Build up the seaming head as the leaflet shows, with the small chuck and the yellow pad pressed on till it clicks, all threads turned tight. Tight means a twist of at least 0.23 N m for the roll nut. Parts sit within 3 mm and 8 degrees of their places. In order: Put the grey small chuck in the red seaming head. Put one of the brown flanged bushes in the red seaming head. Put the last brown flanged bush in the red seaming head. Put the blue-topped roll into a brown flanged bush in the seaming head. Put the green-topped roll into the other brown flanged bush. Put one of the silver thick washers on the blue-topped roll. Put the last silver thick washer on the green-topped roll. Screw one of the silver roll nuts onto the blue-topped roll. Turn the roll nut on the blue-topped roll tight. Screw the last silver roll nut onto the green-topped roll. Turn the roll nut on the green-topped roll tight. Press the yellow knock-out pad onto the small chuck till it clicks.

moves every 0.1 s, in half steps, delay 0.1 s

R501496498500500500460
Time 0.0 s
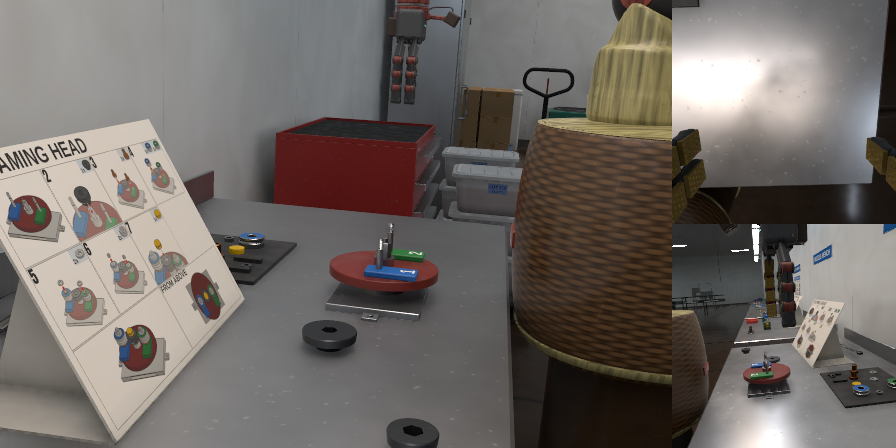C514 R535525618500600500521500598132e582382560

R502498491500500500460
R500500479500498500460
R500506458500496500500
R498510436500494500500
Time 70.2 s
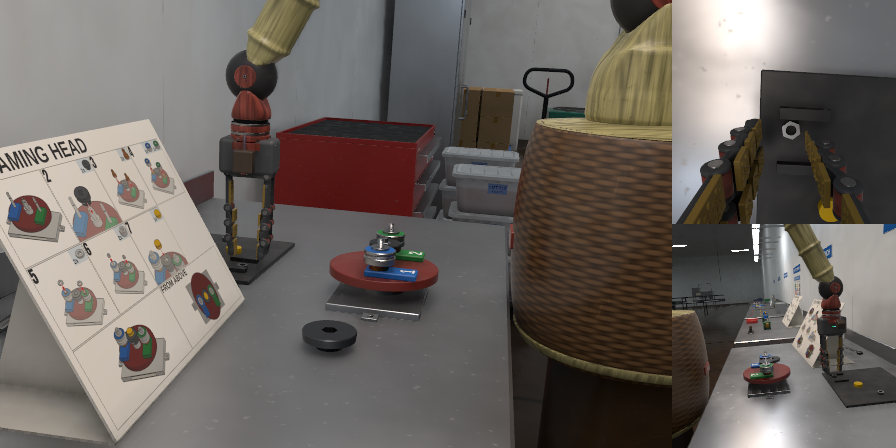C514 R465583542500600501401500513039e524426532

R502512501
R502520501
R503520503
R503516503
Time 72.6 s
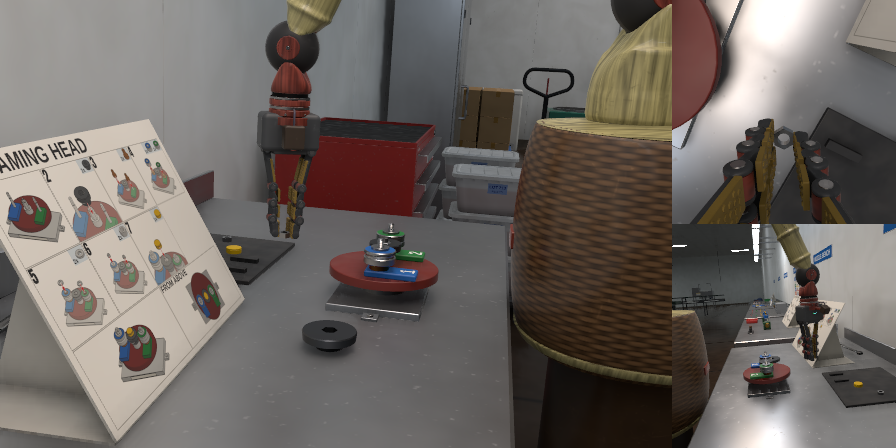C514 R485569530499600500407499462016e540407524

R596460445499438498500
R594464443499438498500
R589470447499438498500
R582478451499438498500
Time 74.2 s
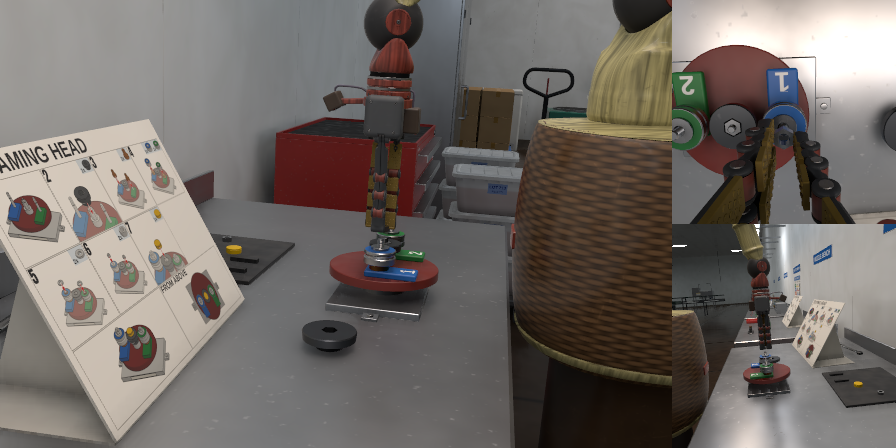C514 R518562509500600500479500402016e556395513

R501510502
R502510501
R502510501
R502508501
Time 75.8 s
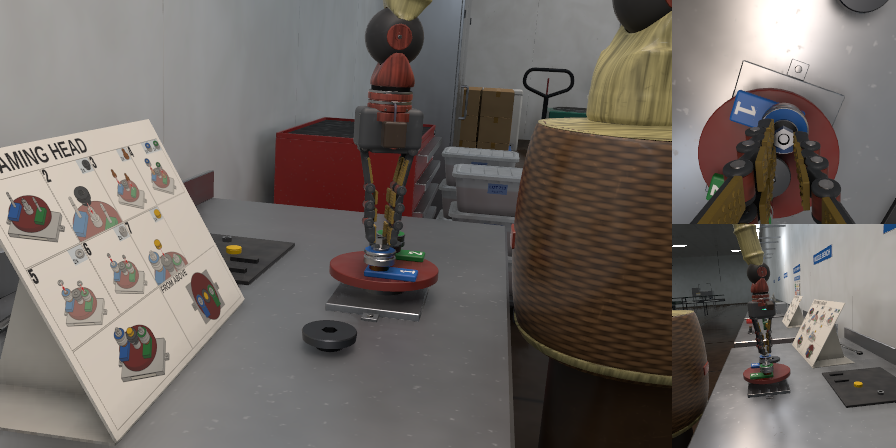C514 R519566510500600500400500504016e554398513

R508500500498618501500
R508500498500618500500
R506500498500618500500
R505500496498618501500
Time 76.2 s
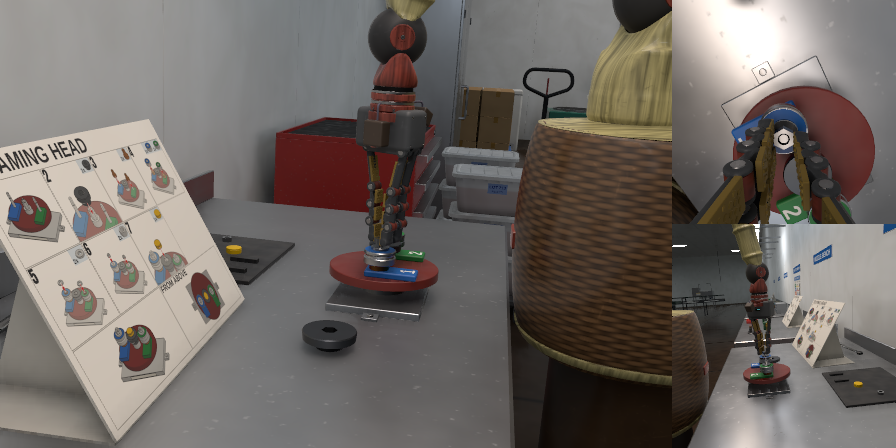C514 R520566510500600501435499576016e554398513

R505498496498618501500
R503498497498618501500
R503498497498616501500
R501498496498616501500
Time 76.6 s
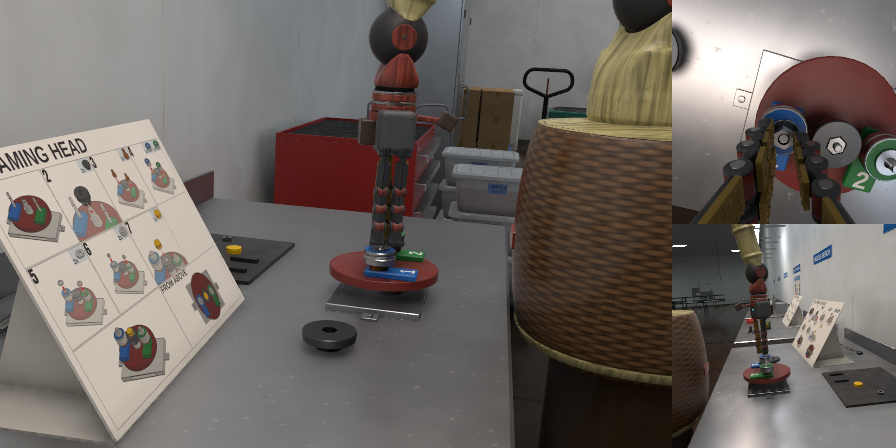C514 R520566509500600500510500599016e554398512

R501498498498616501500
R499498498498618501500
R499498498499618502500
R498498499499616502500
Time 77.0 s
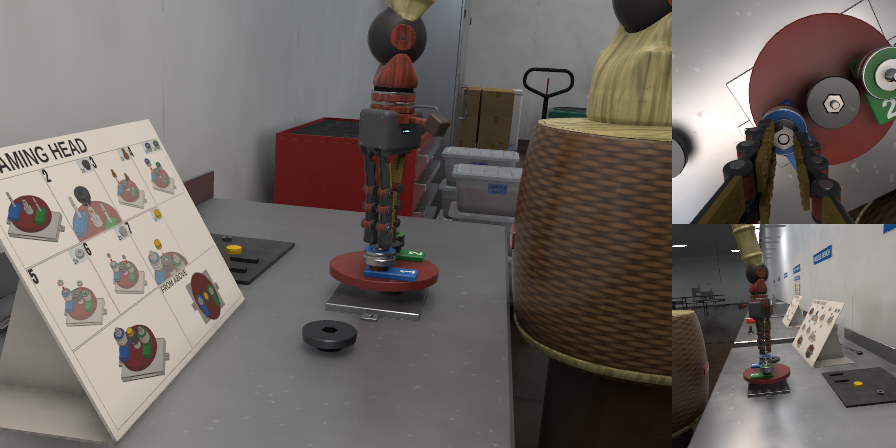C514 R520566508500600500579499561016e554398512

R498498501499616502500
R498496501498616501500
R499496502498610501510
R501496502501572502500
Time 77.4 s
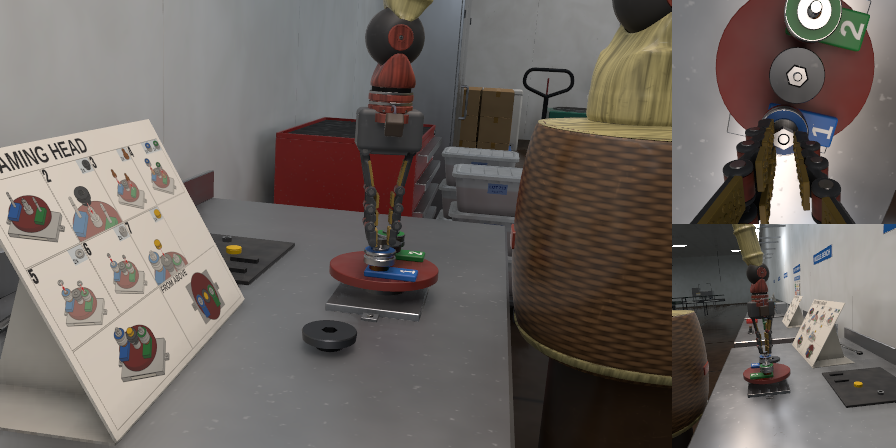C514 R519566508501600500599499485016e554398512

R502496501501530502500
R502496501
hold
hold
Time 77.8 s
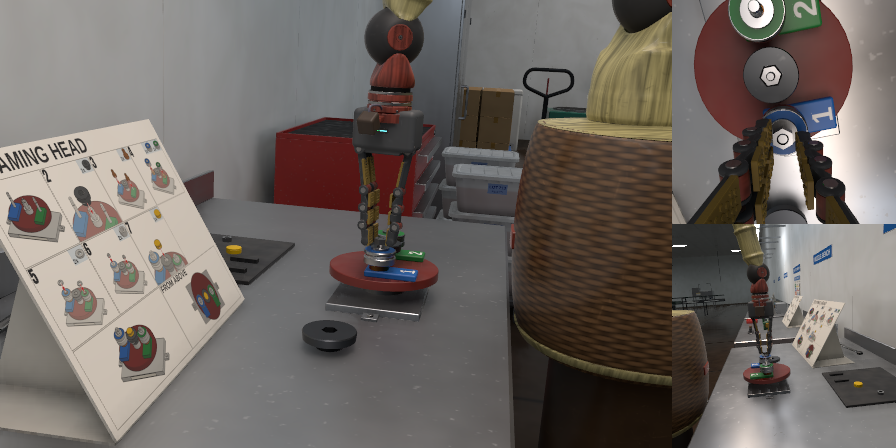C514 R519566508500600500593500463026e554398512

R502498501500492500500
R504498501500454500500
R506496500500412500500
R507496502500386500500
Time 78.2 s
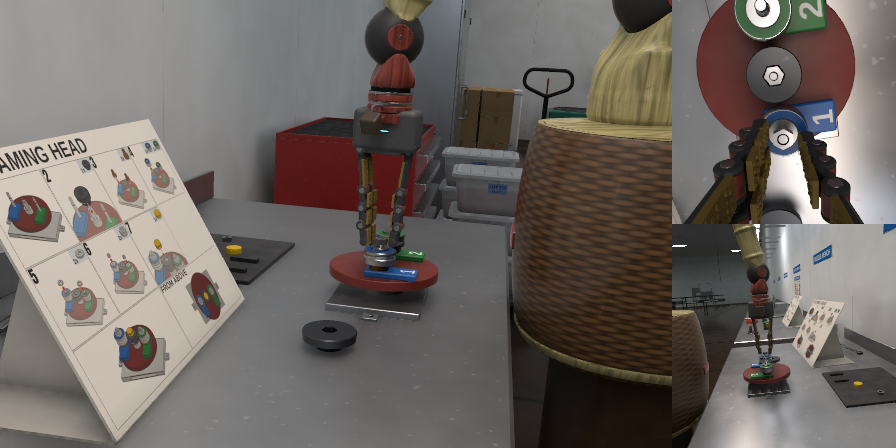C514 R519566508500600500598500483026e554398511

R507496502500382500500
R506498505500380500500
R506498505500380500500
R506498505500380500500
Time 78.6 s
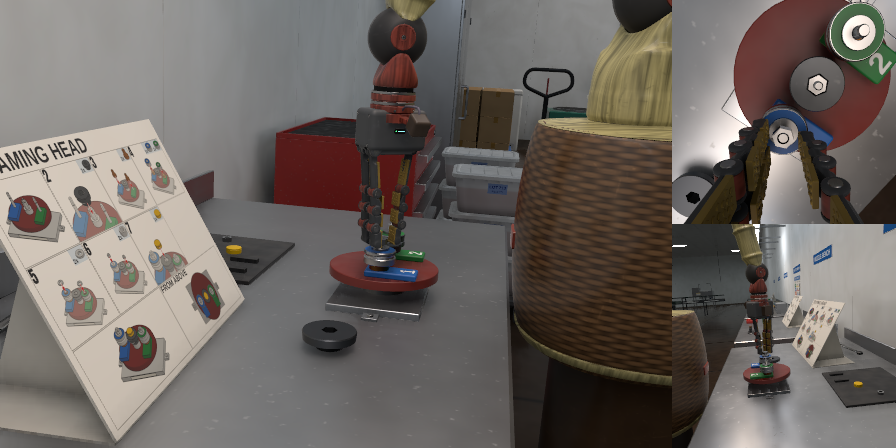C514 R519566508500600500580500560026e554398512

R506496505500382500500
R504496505500382500500
R504496507500382500500
R502498508500380500500
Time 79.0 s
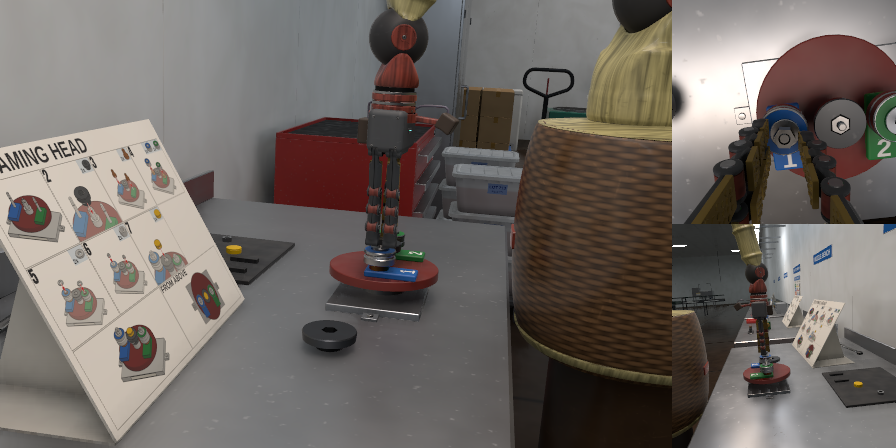C514 R520566509500600500510500600026e554397512

R502498506502380499500
R500498506502382499500
R499496504500382500500
R499496504500382500500
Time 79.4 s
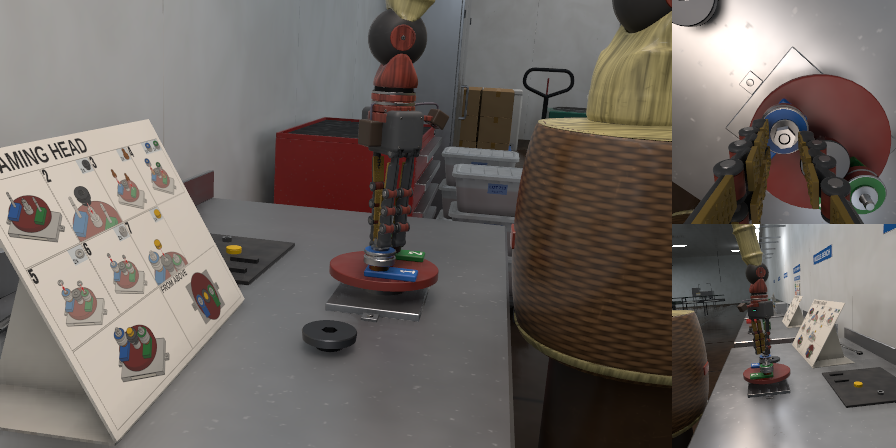C514 R520566509500600500441500581026e554398513

R499496504501380502500
R499498502501380502500
R497496503500382500500
R496498501500382500500
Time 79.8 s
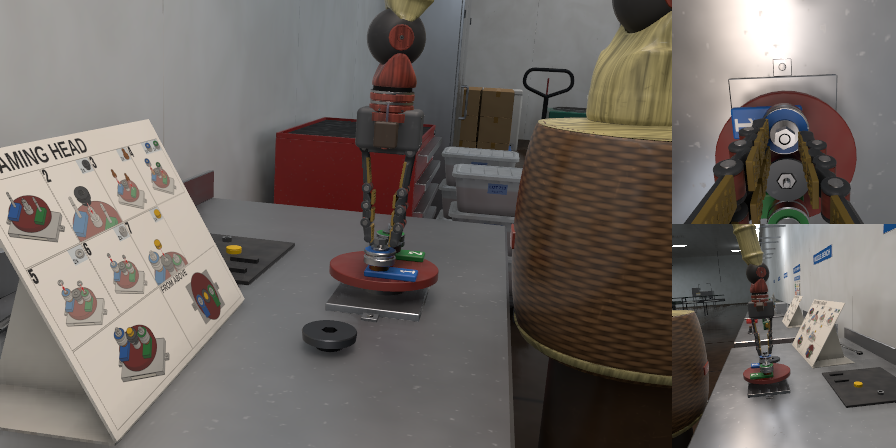C514 R519566510500600500400500501026e553398513

R498498501500388500481
R500498500500420500500
R502496499500460500500
R502496501500486500500
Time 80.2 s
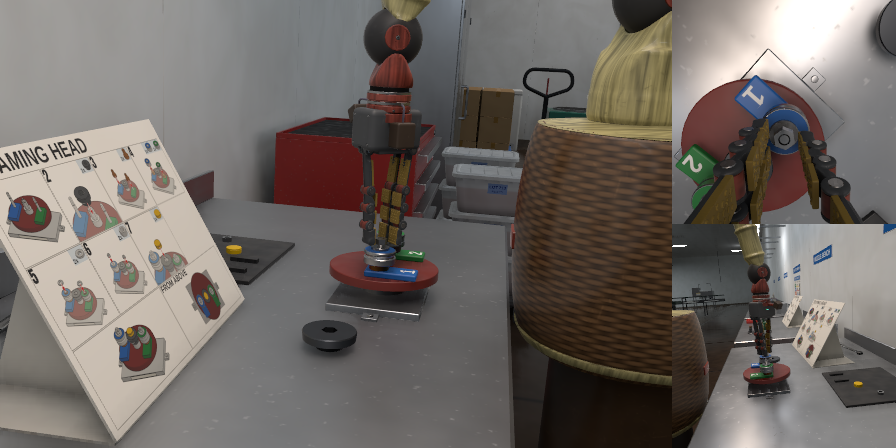C514 R518566510500600500420500440025e553398513

hold
hold
hold
hold
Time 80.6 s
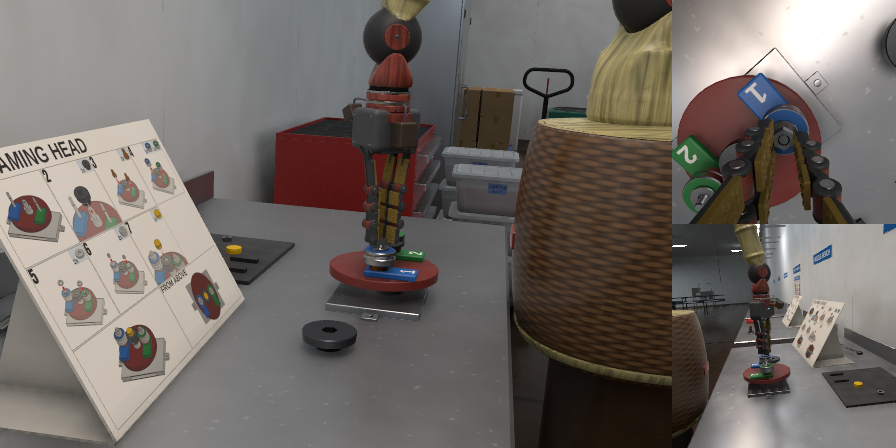C514 R518566510500600500422500437017e553398513

R505498503500548500500
R506498505500594500500
R507498504500618500500
R507498502500620500500
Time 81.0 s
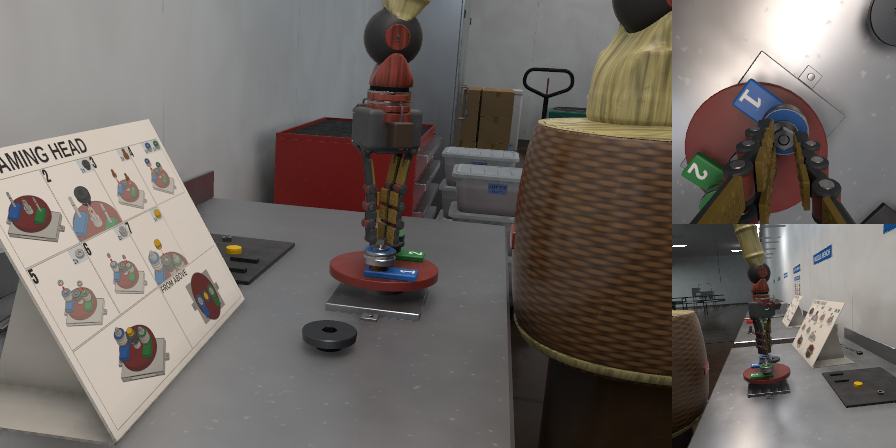C514 R518566510500600500404500473016e553398513

R509498502500620500500
R508498500501620502500
R508498500500620500500
R508498498498622501500
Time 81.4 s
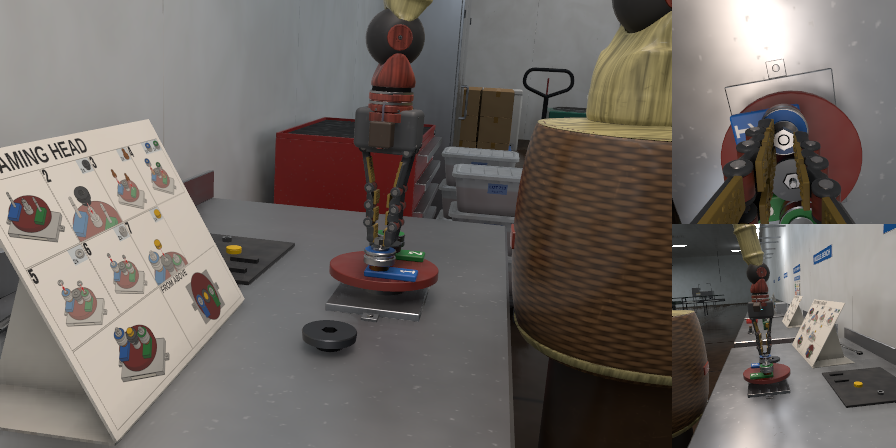C514 R519566510500600500415500553016e554398513

R508498498498620501500
R506498498500620500500
R505498496500620500500
R503498497498620501500
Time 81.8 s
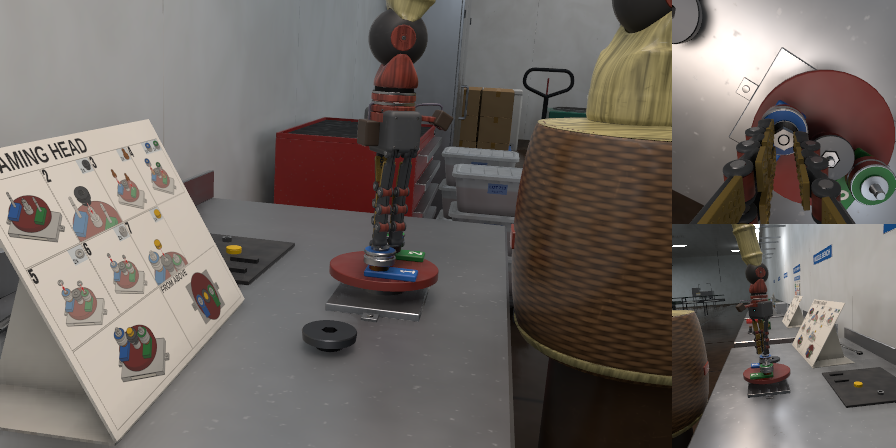C514 R520566509500600501483500599016e554397512

R503498497498620501500
R501498498498620501500
R501498498498620501500
R499498498498622501500
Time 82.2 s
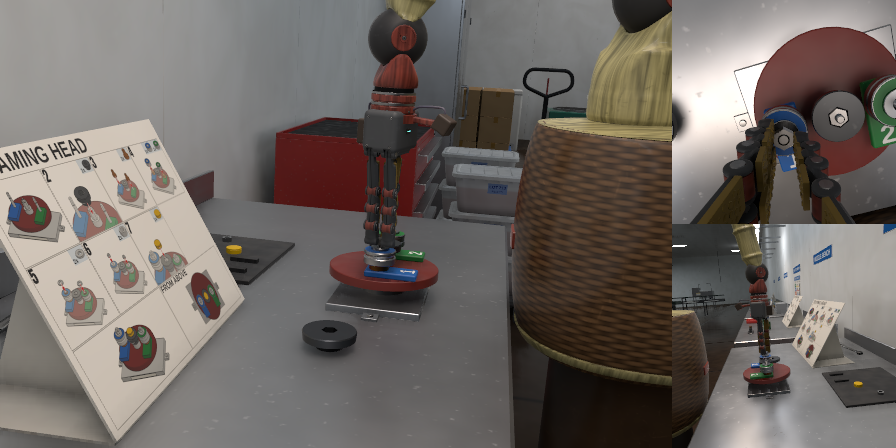C514 R520566508500600500562500579016e554398512

R499498498498620501500
R499498498498620501500
R498498501498620501500
R498498501501614502510
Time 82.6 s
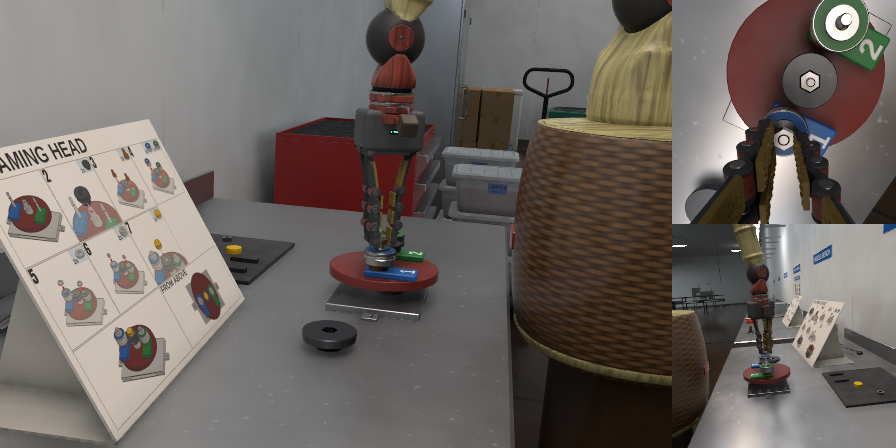C514 R519566508500600500600500506016e553398512

R500498500501574502500
R502496501499530502500
R502496501498506501500
hold
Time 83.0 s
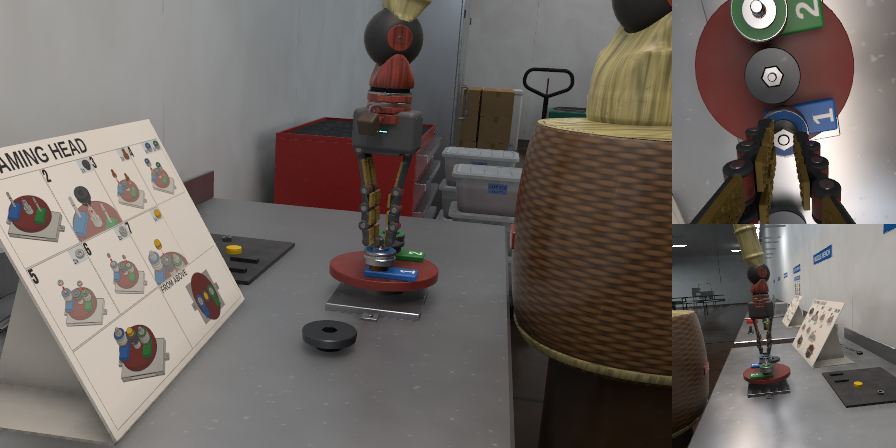C514 R519566508500600500593500463019e553398512

hold
R501498502501492502500
R502498501501454502500
R506498500500410500500
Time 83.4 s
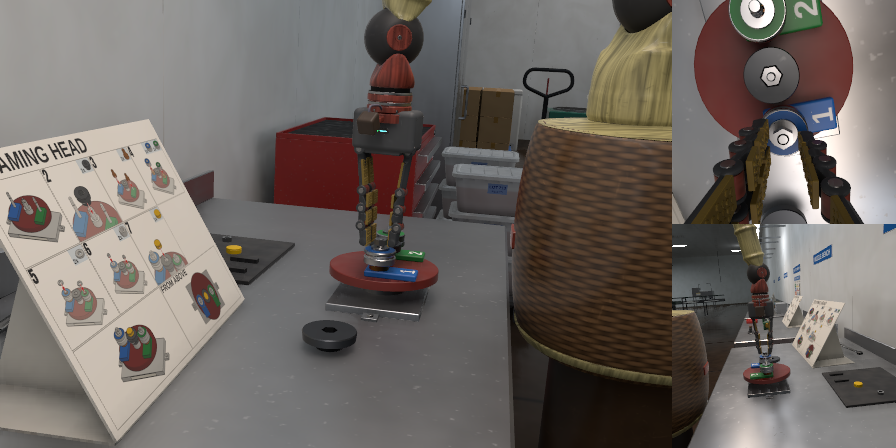C514 R518566508500600500594500467026e553398511

R509496502500386500500
R509496502500382500500
R507496504500382500500
R506498505500380500500
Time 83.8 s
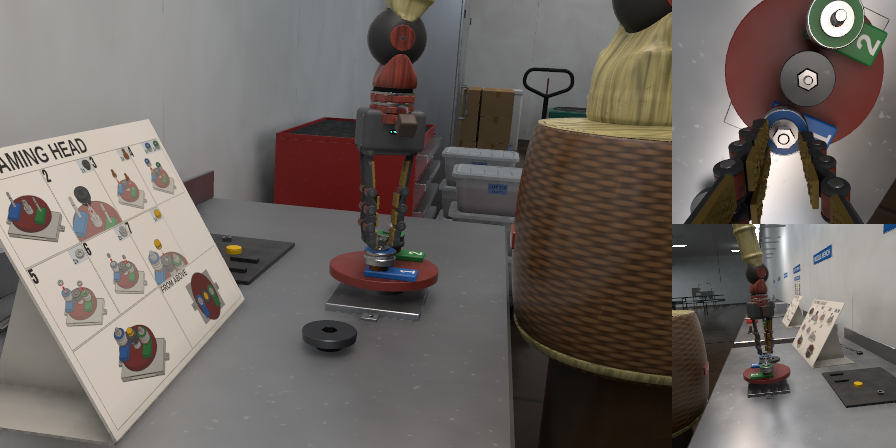C514 R519566508500600500591500542026e553397512

R506498505500380500500
R506498505502380499500
R504496505502382499500
R502496506500382500500
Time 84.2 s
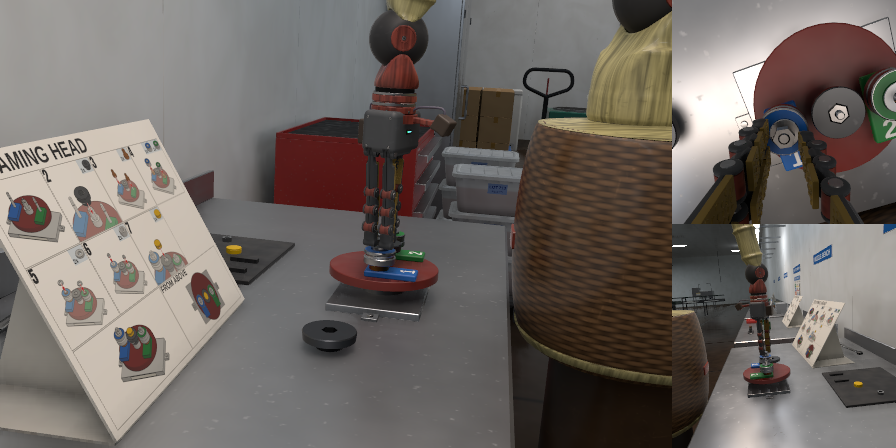C514 R520566508500600500530500595026e553397512

R502496508500382500500
R502498508500380500500
R502498506500380500500
R499498504500382500500
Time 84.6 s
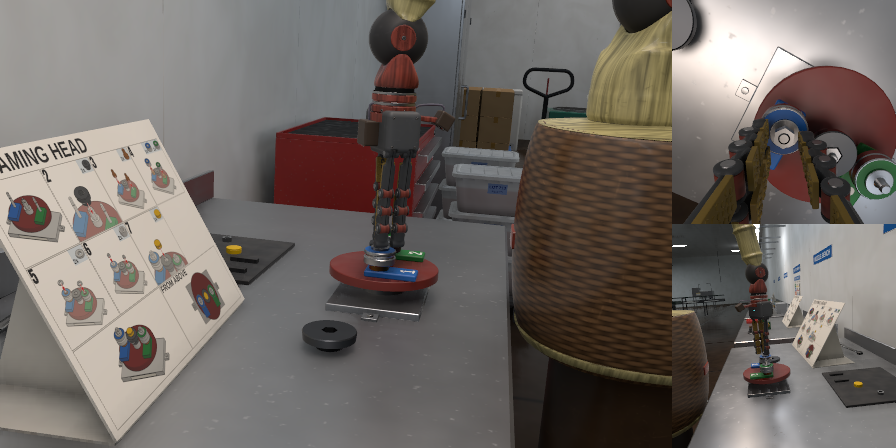C514 R520566509500600500450500587026e553397513

R499496504501382502500
R497496505501380502500
R499496502500380500500
R497498503502382499500
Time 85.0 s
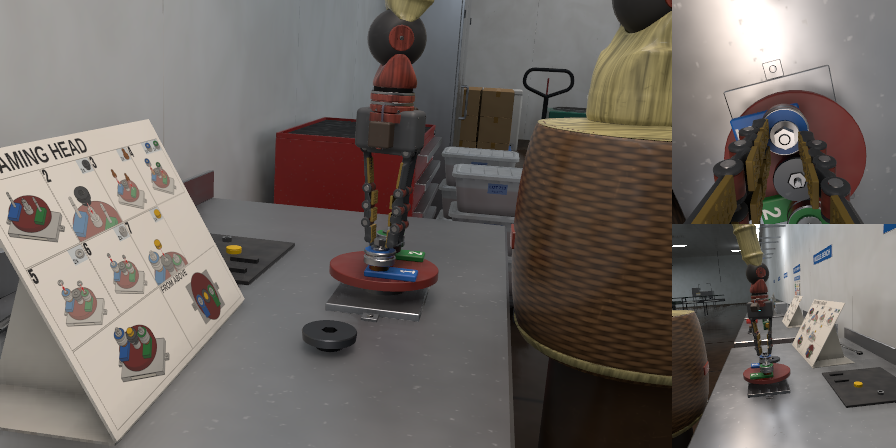C514 R519566510500600500402500522026e553398513

R498498501502382499500
R498498501501388502481
R500496500500420500500
R501496502500460500500
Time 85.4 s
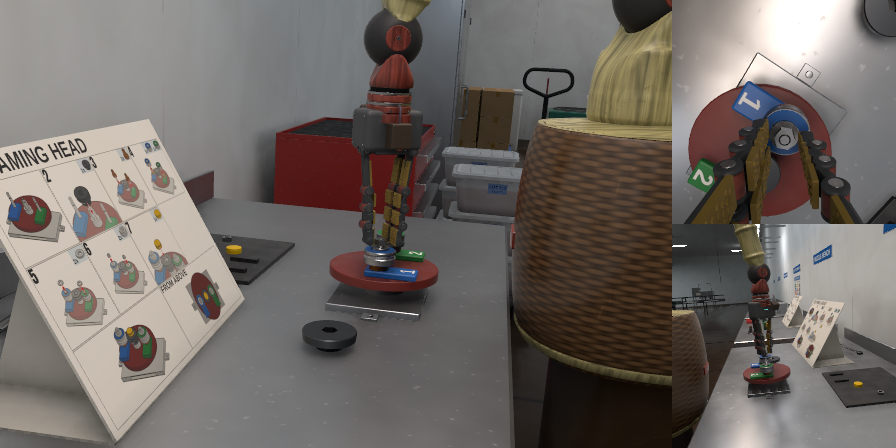C514 R518566510500600500416500446026e553398513

R502496501500486500500
hold
hold
hold
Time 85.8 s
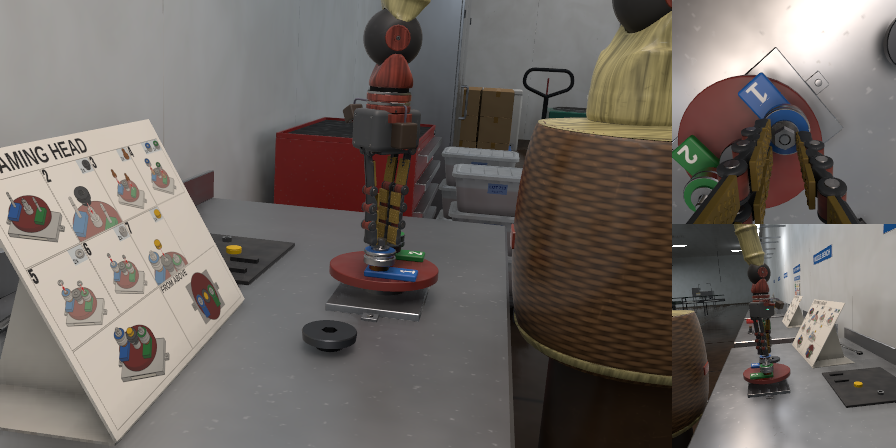C514 R518566510500600500422500437017e553398513

hold
hold
hold
R505498503500548500500
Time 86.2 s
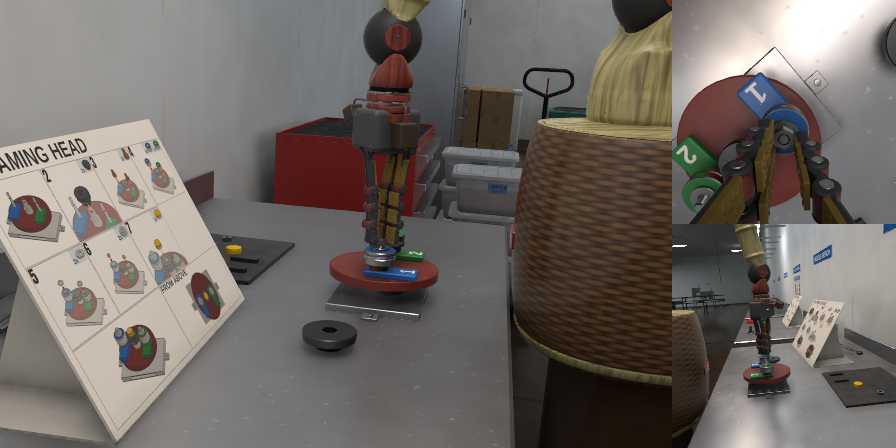C514 R518566510500600500422500437016e553398513

R507498502498594501500
R507498504498618501500
R509498502500620500500
R509498502500620500500
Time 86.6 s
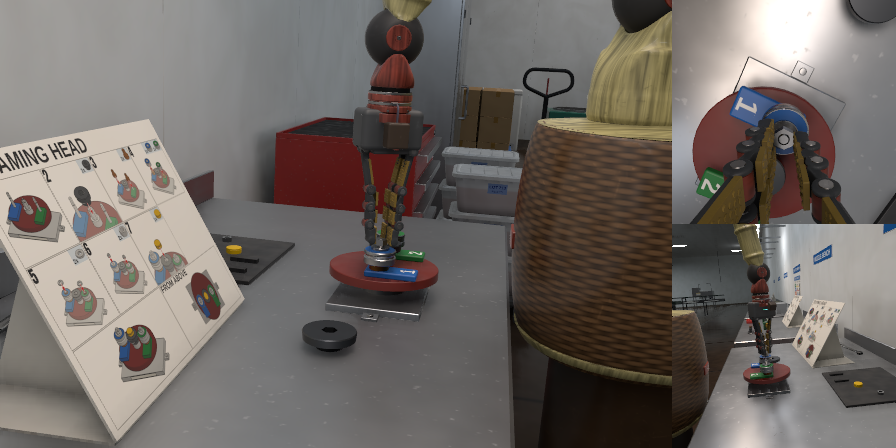C514 R519566510500600500400500494016e553398513

R508498500498620501500
R508498500498620501500
R508498498498620501500
R506498498498620501500
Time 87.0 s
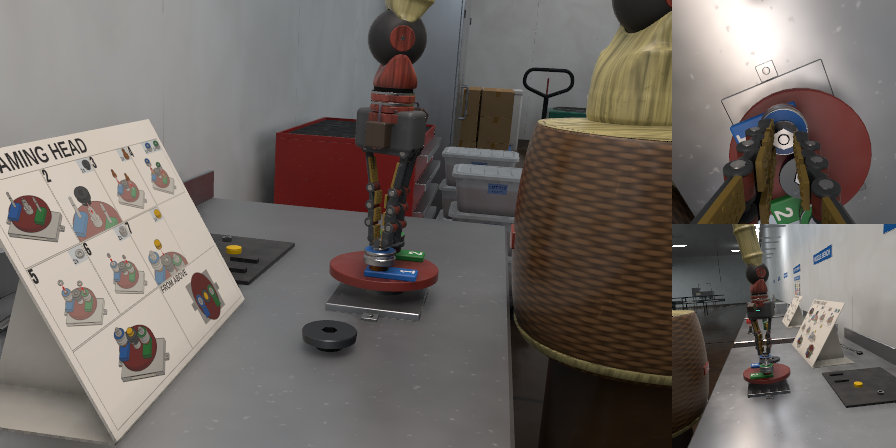C514 R520566510500600500429500570016e553397513

R505498496498620501500
R505498496498622501500
R503498497498622501500
R503498495498620501500
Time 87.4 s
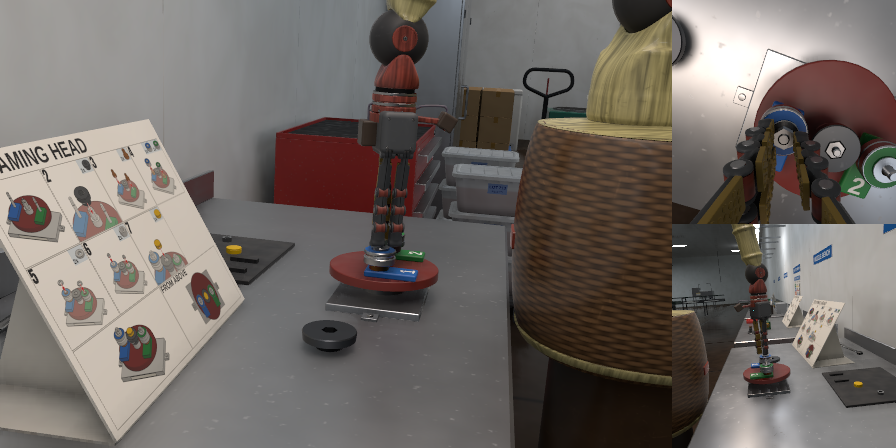C514 R520566509500600501504499600016e553397512

R501498496498620501500
R499498498498620501500
R499498498498622501500
R499498498498620501500
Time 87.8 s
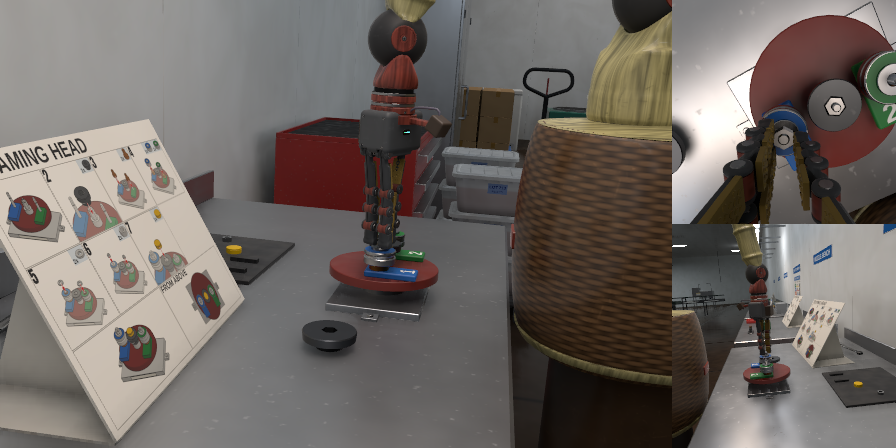C514 R520566508500600501577499564016e553398511

R498498501498620501500
R498498501498620501500
R499498502499614502510
R501498502501574502500
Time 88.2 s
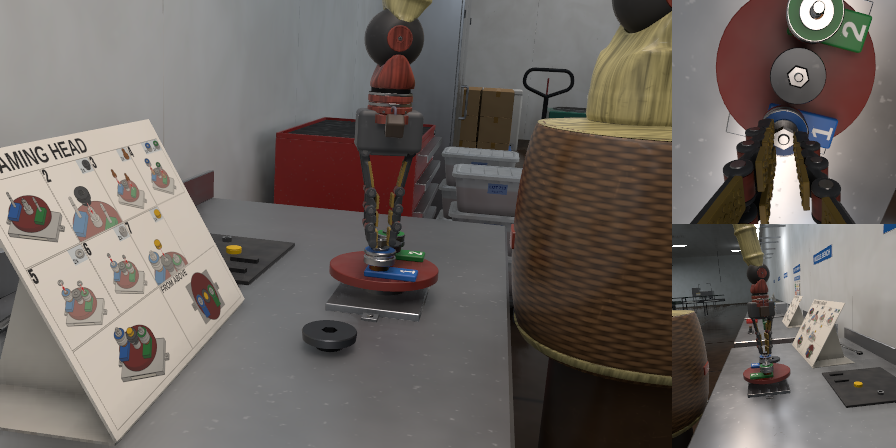C514 R519566508501600500599499486016e553398512

R502498501501532502500
R502498501
Re484498501
hold
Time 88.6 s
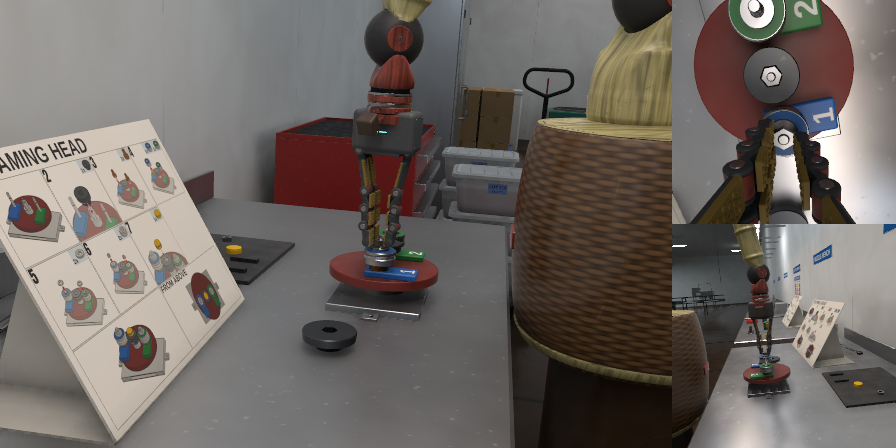C514 R519566508500600500593500463020e552398511

hold
hold
R502496501498492501500
R504496501500454500500
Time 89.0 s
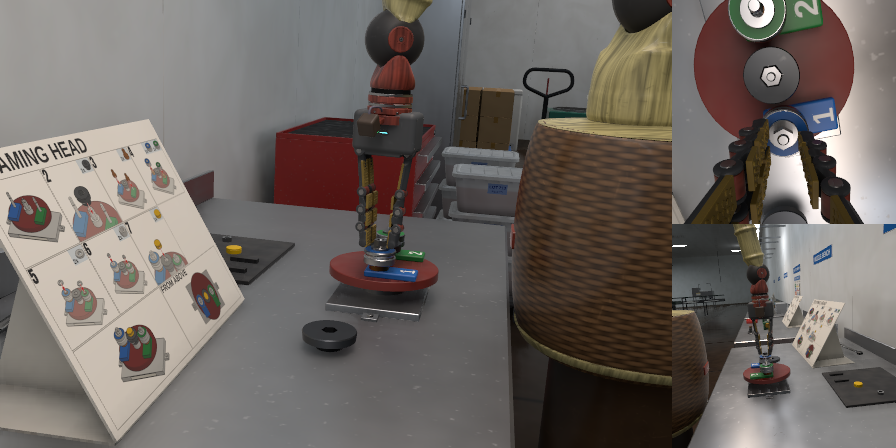C514 R518566508500600501593500464026e552398511

R504496501500412500500
R506496500500386500500
R507496502500380500500
R507498504500380500500
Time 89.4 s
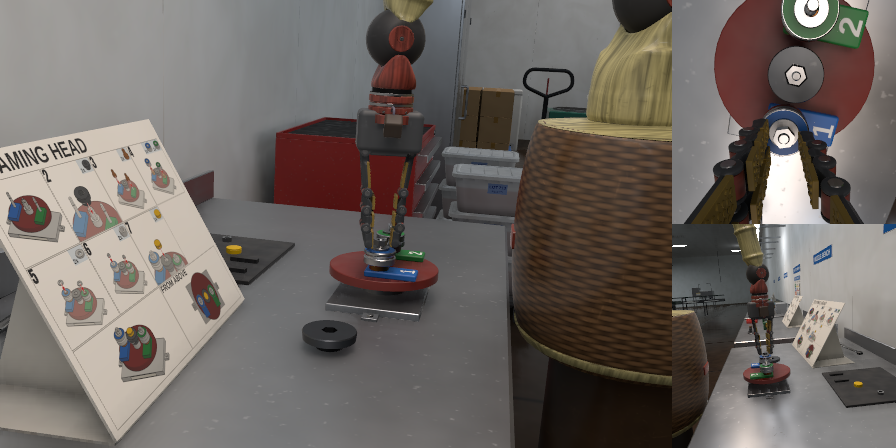C514 R519566508500600500597500523026e552397511

R506498505500382500500
R506498505500382500500
R504496505500380500500
R504496507500380500500
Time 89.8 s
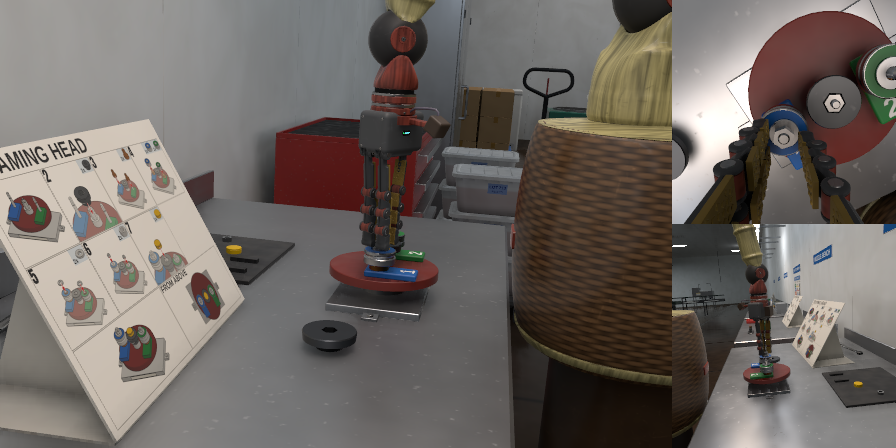C514 R520566508500600500549500587026e552398512

R502496508500382500500
R502498506501382502500
R502498506501380502500
R502498506502380499500
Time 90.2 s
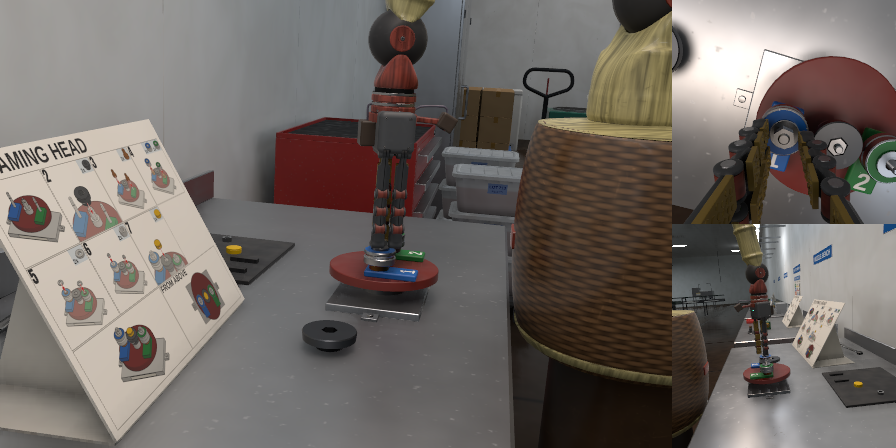C514 R520566509500600500469500595026e553398513

R500496506502382499500
R499496504500382500500
R499496504500382500500
R499498502500380500500
